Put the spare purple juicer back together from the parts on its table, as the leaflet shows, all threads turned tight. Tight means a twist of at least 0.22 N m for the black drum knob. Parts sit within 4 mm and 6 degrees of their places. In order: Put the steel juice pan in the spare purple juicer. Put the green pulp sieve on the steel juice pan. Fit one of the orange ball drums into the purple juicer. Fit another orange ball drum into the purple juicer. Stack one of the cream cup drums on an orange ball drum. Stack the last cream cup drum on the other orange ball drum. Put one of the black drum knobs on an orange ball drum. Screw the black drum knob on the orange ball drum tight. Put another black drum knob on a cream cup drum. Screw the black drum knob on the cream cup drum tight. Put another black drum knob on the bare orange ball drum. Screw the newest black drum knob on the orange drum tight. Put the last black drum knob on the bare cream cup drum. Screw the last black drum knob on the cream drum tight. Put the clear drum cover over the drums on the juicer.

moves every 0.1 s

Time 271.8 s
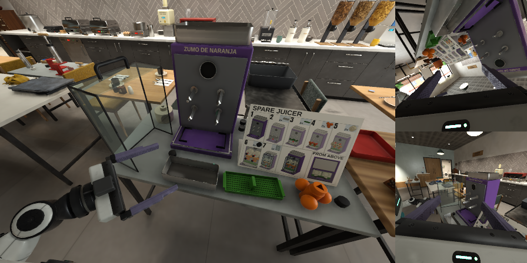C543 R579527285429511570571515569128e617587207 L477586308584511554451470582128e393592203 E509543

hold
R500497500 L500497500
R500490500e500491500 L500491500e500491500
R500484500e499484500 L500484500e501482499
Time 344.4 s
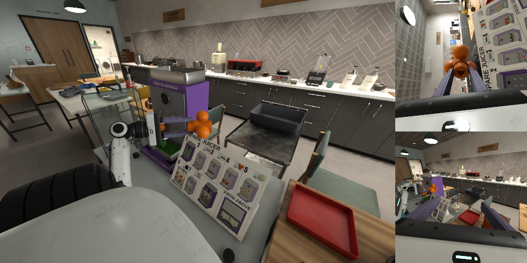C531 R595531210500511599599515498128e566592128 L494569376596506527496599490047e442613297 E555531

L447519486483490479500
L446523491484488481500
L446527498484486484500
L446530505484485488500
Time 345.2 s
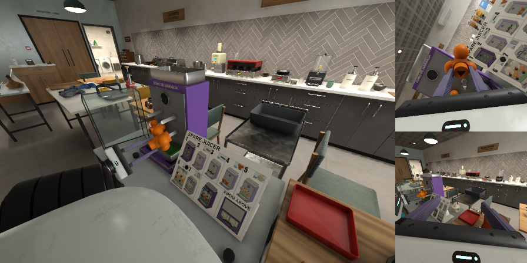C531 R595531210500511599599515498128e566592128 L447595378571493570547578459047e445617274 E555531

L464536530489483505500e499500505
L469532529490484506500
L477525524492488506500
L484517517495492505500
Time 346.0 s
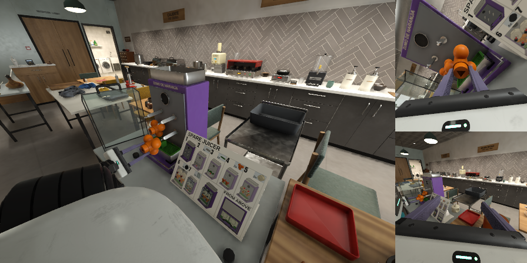C531 R595531210500511599599515498128e566592128 L431612393550514586550576458047e443617277 E555531

L503499503
L507499507501500499500
L508499509
L508500509
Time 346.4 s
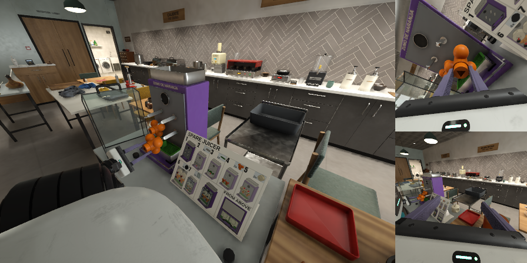C531 R595531210500511599599515498128e566592128 L433612395550514586551576459047e444617278 E555531

L508499509
L509498510
L509499511
L510499512
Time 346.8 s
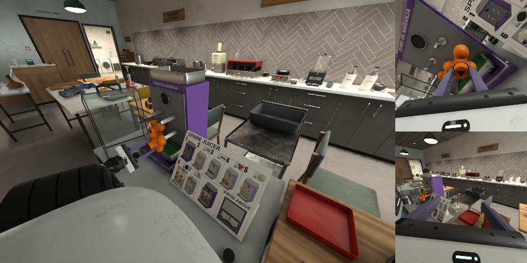C531 R595531210500511599599515498128e566592128 L437612400550514586551576459047e446617281 E555531

L513499516
L517499520
L520499523e511499517
L521499525e512498519
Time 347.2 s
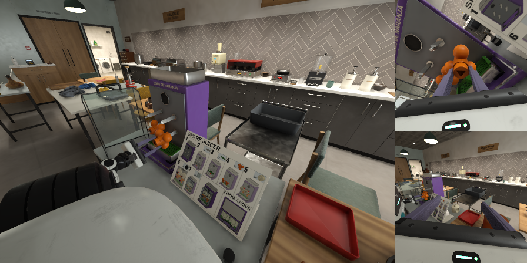C531 R595531210500511599599515498128e566592128 L444612408550514586551576459047e449617287 E555531

L519499522e510498517
L515499518501500500500
L512499514
L509499510
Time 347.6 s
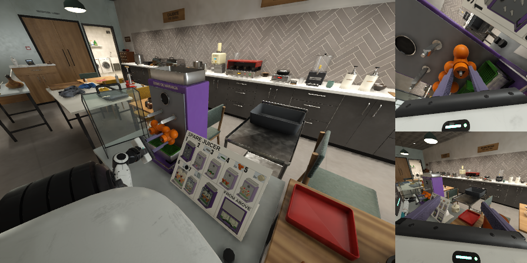C531 R595531210500511599599515498128e566592128 L451612416550513586550576459047e452616293 E555531

L504499505
hold
hold
L502499501
L500500500
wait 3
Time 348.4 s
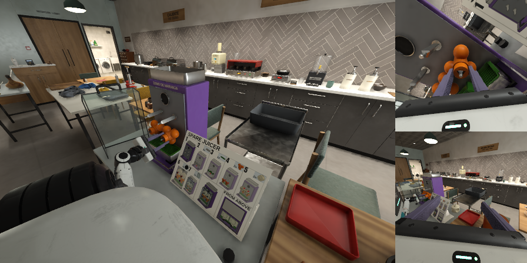C531 R595531210500511599599515498128e566592128 L452612418550513586550576459047e452616294 E555531

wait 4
L500499500500500500517
L500500500
hold
hold
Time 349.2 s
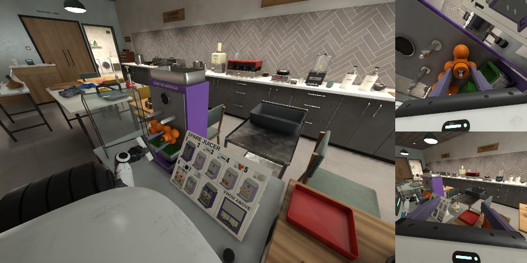C531 R595531210500511599599515498128e566592128 L452612418550513586550576459064e452616294 E555531

hold
hold
L492498487497499494510
L485493474493500488500
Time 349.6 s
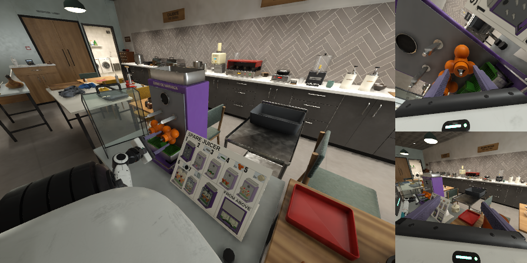C531 R595531210500511599599515498128e566592128 L450612414550513586555571457074e452616292 E555531

L487481468488504485500
L495469468483509484500
L502458470480513485500
L508452471479516486500e461484520
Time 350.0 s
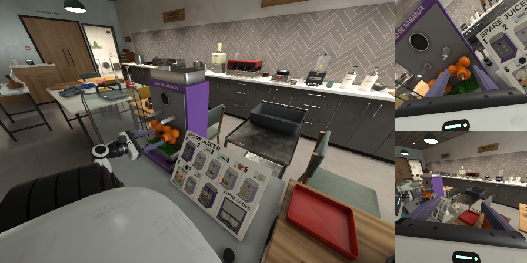C531 R595531210500511599599515498128e566592128 L448597400565521573561543434074e440615290 E555531

L514450471477516488500e462478528
L519451472474516490500
L529455475473514493500
L538461479472512496500e469468530
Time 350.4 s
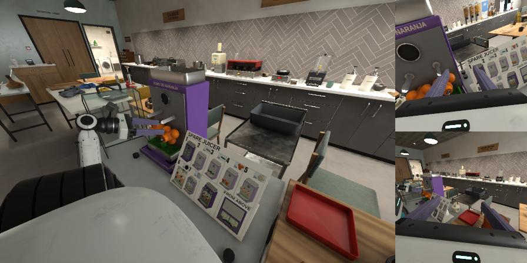C531 R595531210500511599599515498128e566592128 L459577389582535546548505412074e425604303 E555531

L547470484472508498500e472467526
L553480488471503499500
L556489493472499500500
L558494498473496501500
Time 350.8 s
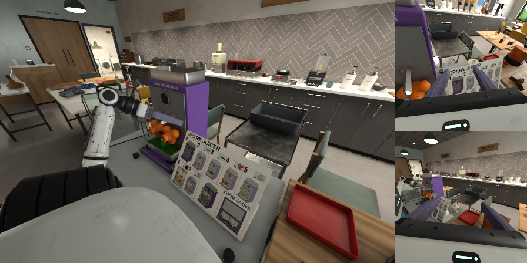C531 R595531210500511599599515498128e566592128 L482569384583550525545467417074e417591315 E555531

L558500501474492501500
L558504503474489501500
L557507504474488502500
L556509505475487503500e509469529
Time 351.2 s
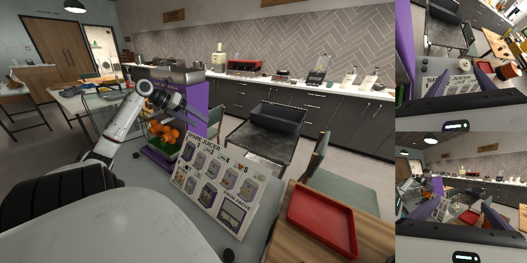C531 R595531210500511599599515498128e566592128 L507571385577562515558441444074e419579327 E555531

L550510504478486503500e509467526
L543510504480486503500
L537509503482487503500
L529508502486488502500
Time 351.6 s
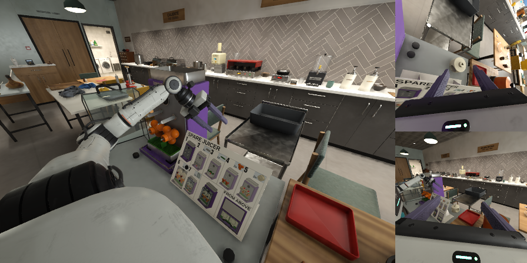C531 R595531210500511599599515498128e566592128 L525576386570571510571434476074e422561338 E555531

L522508502489490502500e510479511
L520508502490491502500e520499511
L521507503490491502500e528511511
L523509501488490503500
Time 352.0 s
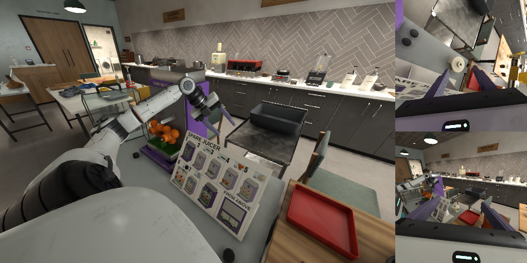C531 R595531210500511599599515498128e566592128 L533580387566575508575434495074e430558343 E555531

L530515500483485506500
L539522499477478509500
L544528497474473511500
L543532495472469513500
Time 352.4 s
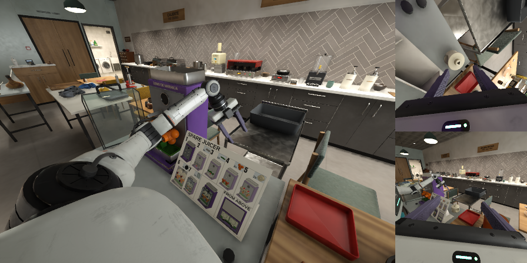C531 R595532210500511599599515498128e565592128 L551591386552585498576454545074e455564348 E555531

L537534494472466515500
L532534494474465516500
L525529494478469514500
L517522495484475510500
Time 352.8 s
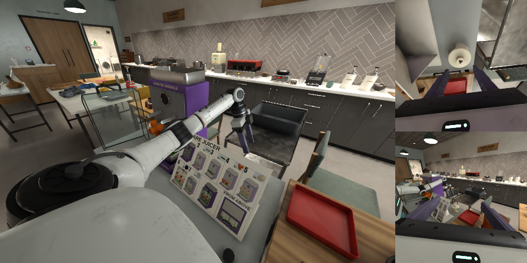C531 R595532210500511599599515498128e565592128 L564604383536592486550494587074e482562345 E555531

L509513498491485506500
L503505500497494502500
hold
hold
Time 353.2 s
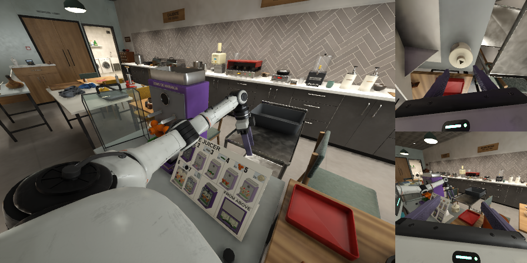C531 R595532210500511599599515498128e565592128 L565607382534593484541501591074e488561344 E555531

L505512498
L510524496
L512532495
L513534495501500499500
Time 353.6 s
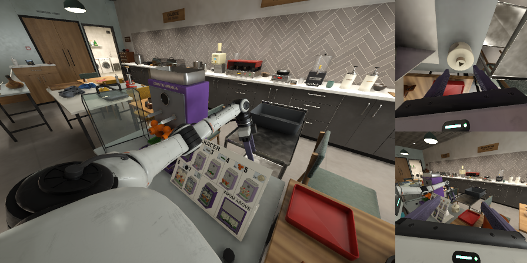C531 R595532210500511599599515498128e565592128 L569617381534593484541500591074e490564342 E555531

L513535494
L512534494
L511530495
L510526496
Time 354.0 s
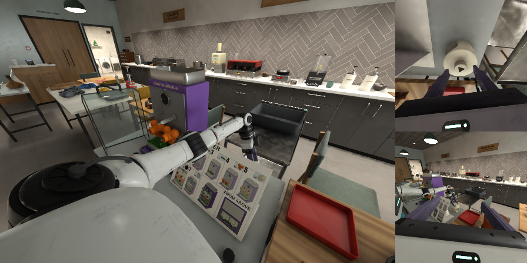C531 R595532210500511599599515498128e565592128 L574632378534593485541500591074e495568338 E555531

L508520497
L506515498
L503507499
L501502500
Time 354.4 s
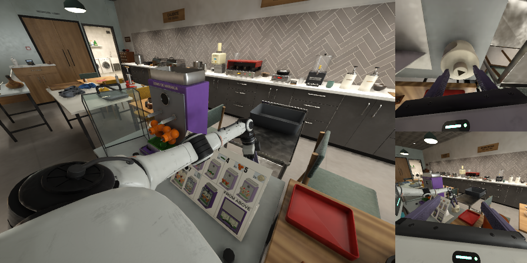C531 R595532210500511599599515498128e565592128 L577637377535593485541499591074e499568336 E555531

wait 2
L500500500500500500460
L500500500500500500460
L500500500500500500460
L500500500500500500465
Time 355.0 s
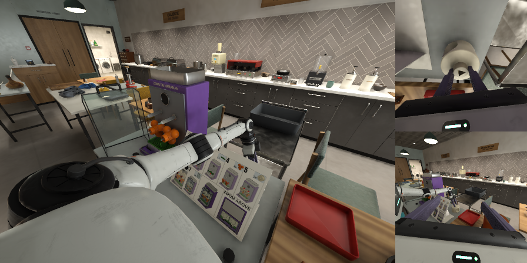C531 R595532210500511599599515498128e566592128 L577637377535593485541499591043e499568336 E555531

hold
hold
hold
hold
L500487500
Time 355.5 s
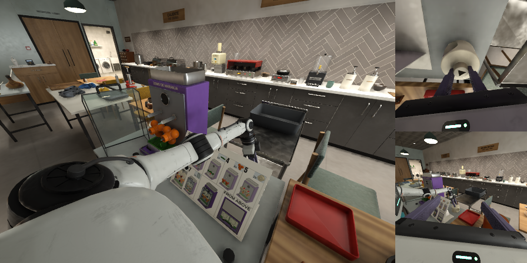C531 R595532210500511599599515498128e565592128 L576637377534593485541500591043e499568336 E555531

L500473500
L501461500
L500456500
L499454501501501498500e490488510
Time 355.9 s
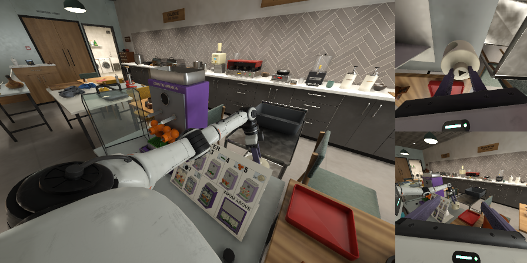C531 R595531210500511599599515498128e565592128 L577623377534593485541499591043e496565338 E555531

L496454504503502497500e484489511
L489455506506505493500
L483455509510508489500
L476460513514510485500
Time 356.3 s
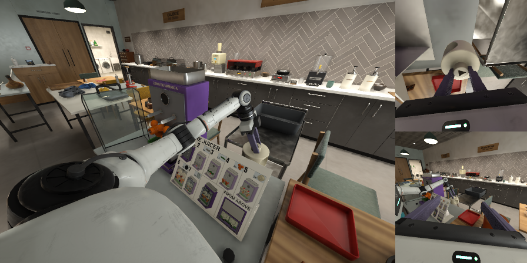C531 R595531210500511599599515498128e566592128 L571601381545589493548482586043e484564344 E555531

L472463516517513482500
L469467515518514481500
L469470514518514481500
L466472511518513481500
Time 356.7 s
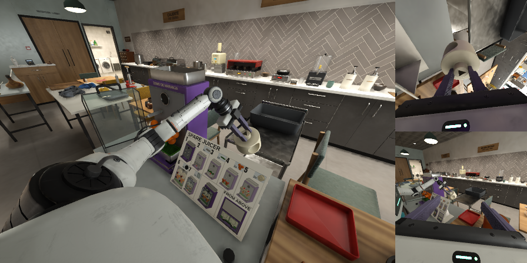C531 R595531210500511599599515498128e566592128 L557588387569572504553446565043e458570346 E555531

L463472509518512481500e434498491
L464474504516510484500e439490489
L467476500513508487500e451490487
L470478498512508488500
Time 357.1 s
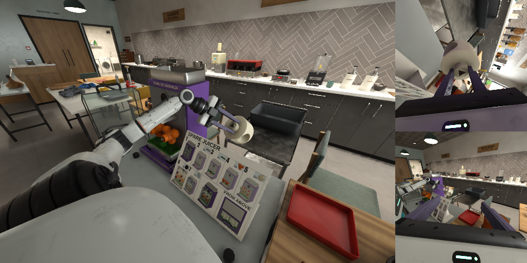C531 R595531210500511599599515498128e566591128 L544578389583555507546424545043e431567341 E555531

L468480496511507488500
L465481494510506488500
L461481491510505488500
L455480487510505488500
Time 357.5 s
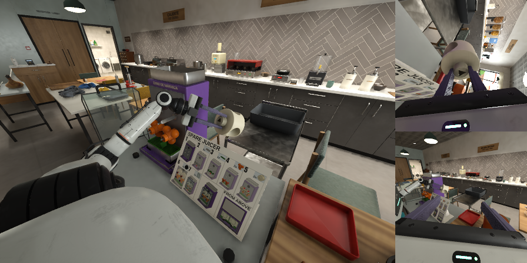C531 R595531210500511599599515498128e566592128 L526568385593536506533409525043e421577331 E555531

L450480483509505488500
L448482479508504488500
L448484476507503489500
L449486474505502490500
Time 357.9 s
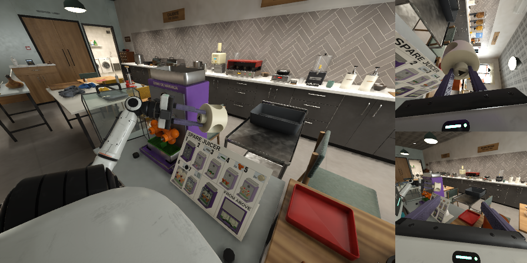C531 R595531210500511599599515498128e566592128 L506561377598522505521403513043e418591317 E555531

L449488473504501491500
L447492476504500492500e496517469
L446496481504499492500e493512470
L445501487503497492500e495510472
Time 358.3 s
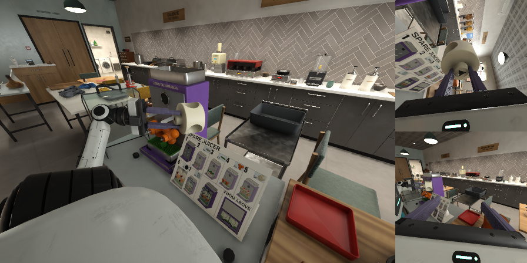C531 R595531210500511599599515498128e566592128 L483557367599510506510401505043e416597304 E555531

L444507494503495493500e499510476
L446513503503493494500e501509481
L448519511502491495500
L452525518501489496500
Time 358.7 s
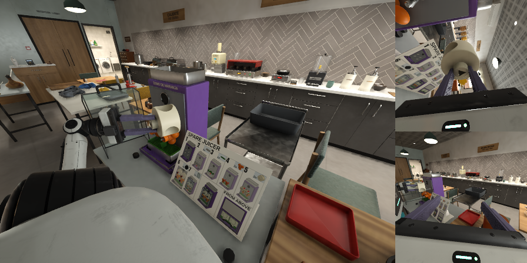C531 R595531210500511599599515498128e566592128 L456563368598501519501400500043e414600295 E555531

L457530524500488497500
L462533529500487497500
L466534532499487498500
L472533532499488499500
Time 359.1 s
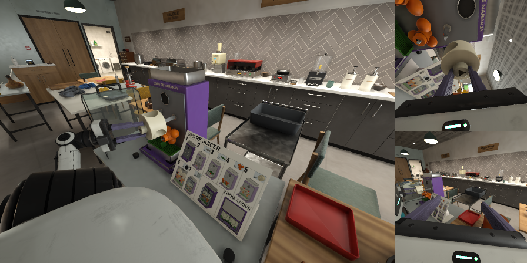C531 R595531210500511599599515498128e566592128 L442575380593499536499400500043e414600294 E555531

L478529528499490500500
L484524521499492500500
L490517515499494499500
L496508507
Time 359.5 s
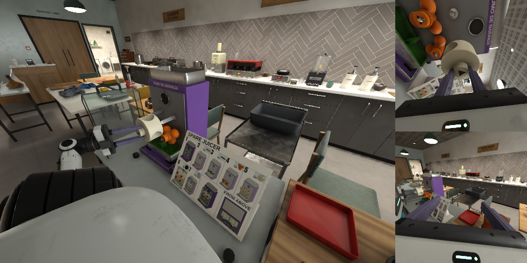C531 R595531210500511599599515498128e566592128 L433585390588500548500400501043e415600296 E555531

L499502502
hold
hold
L504499502501500498500
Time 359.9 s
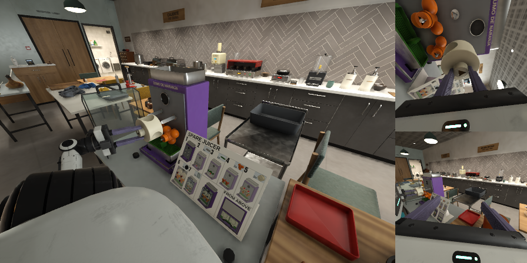C531 R595531210500511599599515498128e566592128 L433585390588500548500400501043e415600297 E555531

L506499506
L507499508501499498500
L508499509
L509499509
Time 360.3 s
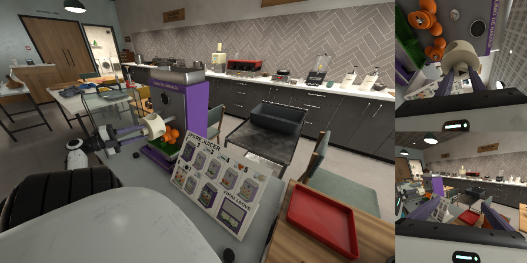C531 R595531210500511599599515498128e566592128 L437586394587499548498400501043e417601298 E555531

L509498510
L509499510
L510499512
L513498516
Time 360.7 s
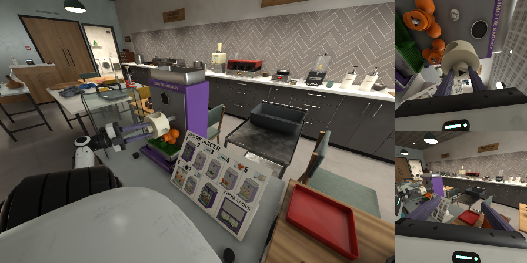C531 R595531210500511599599515498128e566592128 L441585399588498548498400501043e418600302 E555531

L517498520
L520499523
L520499525
L518499522
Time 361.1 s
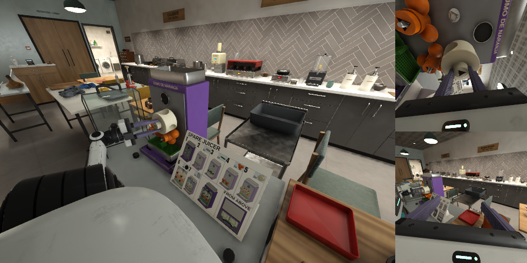C531 R595531210500511599599515498128e566592128 L450586410588498548498400501043e422599309 E555531

L516499519
L512499514
L509499510
L505499505
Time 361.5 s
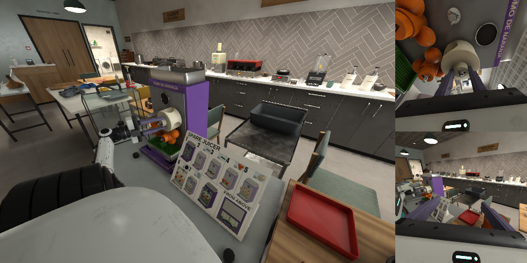C531 R595531210500511599599515498128e566592128 L454586415588498548498400501043e424597314 E555531

hold
hold
hold
L500500500
hold
hold
hold
L500499500
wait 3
L500500500500500500518
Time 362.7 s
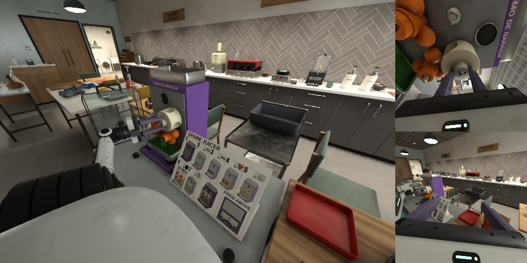C531 R595531210500511599599515498128e566592128 L454586415588499548498400501043e424597314 E555531

hold
hold
hold
hold
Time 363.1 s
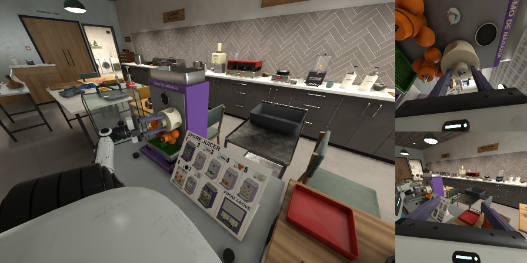C531 R595531210500511599599515498128e566592128 L454585415588499548498400501061e424597314 E555531

hold
hold
hold
R495507517499498499460 L489500490
R490515534498496499460 L482498478
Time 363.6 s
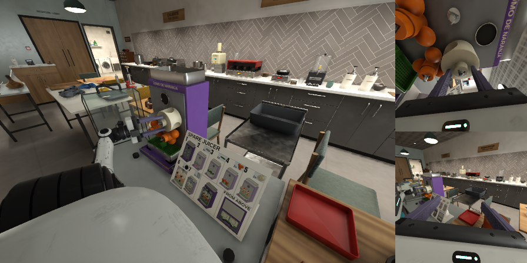C531 R594533212499511599599514499128e566592128 L452585414587498548498400501061e423597313 E555531

R486519544498495498460 L499495471
R485520548498494498460 L525491469
R485522550498494498474 L543488471
R484522550498494498500 L551487474
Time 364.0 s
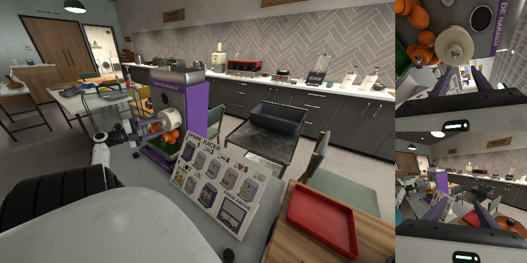C531 R588541233491515598599512507075e568591130 L460582401587499549498400501061e426606301 E555531

R483522550499493497500 L553487475
R484522551499493497500 L553487475
R485522551498494498500e525496522 L553487476
R485522550498494498500e524502533 L552487477
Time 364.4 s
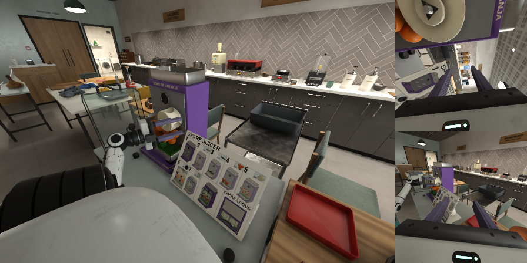C531 R581551255481518597598509517074e578588136 L483577390587499549498400501061e434612292 E555531

R485521550498494498500e521508540 L549488477
R485522550498494498500 L544490479
R485522550499494497500 L535491484
R485521550499494497500 L525493488
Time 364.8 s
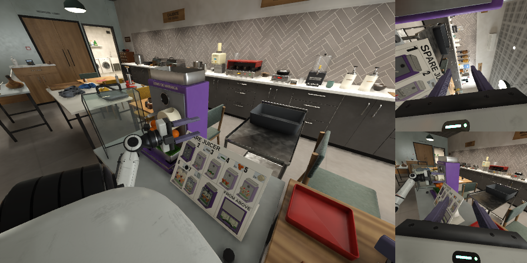C531 R574561277472521594596506527074e585593155 L503572382587499549498400501061e441615287 E555531

R484521549499494498500 L513497493
R484521548499495498500
R486521548499495497500 L500500500
R486520548499495497500
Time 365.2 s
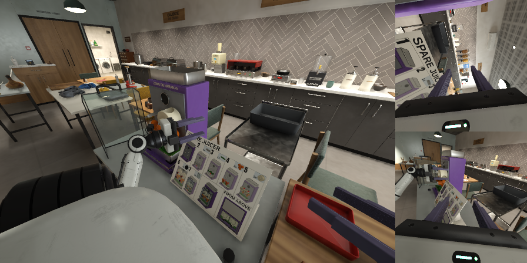C531 R568570298465523591593503535074e586596175 L506571380587499549498400501061e442616286 E555531

R487519545499495498500
R488518541499496498500
R490515533500497498500
R493511524500498498500
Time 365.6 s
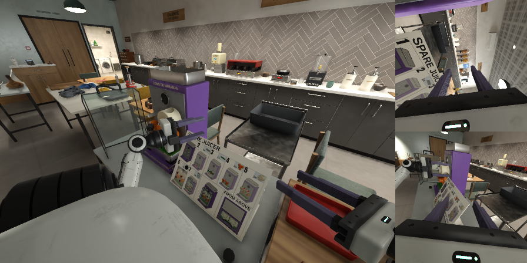C531 R562577314460525588591501541074e584596190 L506571380587499548498400501061e442616286 E555531

R497505513
hold
hold
hold
hold
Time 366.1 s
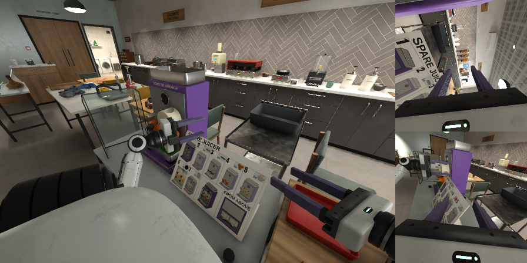C531 R561579319459526588591500542074e583596193 L506571380588498548498400501061e442616286 E555531

hold
B495500506
B487500515
B477499527
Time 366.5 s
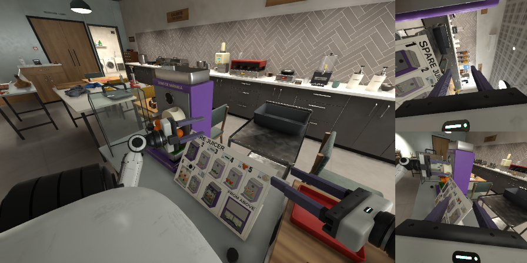C531 R561579319459526587591500542074e584595193 L506571380588499548498400501061e443616287 E555531

R497499500 B467499537
L498500499 B458498547
B451498555
R499499500 L498500500 B446497563
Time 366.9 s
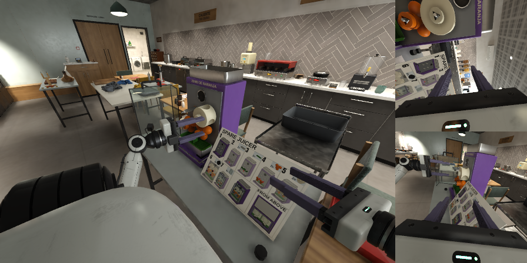C531 R561579319459526587591500542074e583596193 L506571380588499548498400501061e441616286 E555531

B441496569
R500500500500499500500 L499499500 B437496573
B434496576
B433495578
